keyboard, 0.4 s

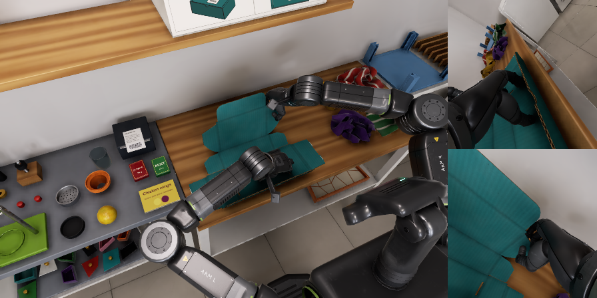R 178 721 675, -1 100 2, -45 -2 89, 1, tips 18 37 103, 19 60 104, 7 45 62, -10 42 56, -22 41 51. L 178 815 494, -8 96 27, -91 3 -40, 81, tips 14 1 124, 24 -95 125, 6 -94 125, -10 -40 65, -21 -39 58. Base. Camera 833, 1 81 59, 100 -1 0

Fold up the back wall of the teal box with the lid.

R> d7 r11 s15 i2 j1 x1 thumb 1 7 -1 index 1 -5 -1 L> x3
